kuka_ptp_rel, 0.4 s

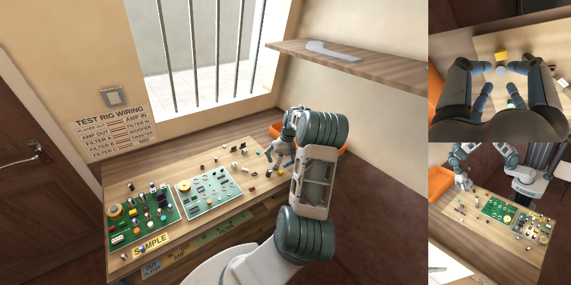R joints 84 -43 32 92 0 56 -76, 403 -443 60, 0 0 -100, 81 59 0, 51, tips 0 -35 158, 35 0 158, 0 35 157, -35 0 157. Torso joints 577. Base. Camera 15 124 718, 67 -35 -65, -46 -89 0

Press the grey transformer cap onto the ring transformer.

PTP_REL {A1 0.05, A2 -0.11, A3 1.15, A4 0.76, A5 0.00, A6 -1.89, A7 0.05}
GRIP(46.1)
SET_thumb({thumb_x 0.0, thumb_y 5.2, thumb_z -0.1})
SET_index({index_x -4.8, index_y 0.0, index_z 0.3})
SET_middle({middle_x 0.0, middle_y -4.4, middle_z -0.1})
SET_ring({ring_x 5.3, ring_y 0.0, ring_z -0.1})
